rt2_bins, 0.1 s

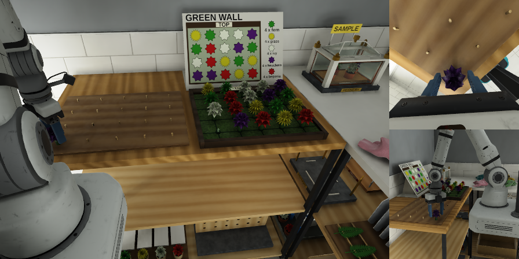R 373 108 47, 0 0 -100, -68 -74 0, 60. Base. Camera -199 -246 499, 78 -7 -62, -8 -100 2

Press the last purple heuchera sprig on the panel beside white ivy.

0 128 128 127 128 128 128 118 128 128 128
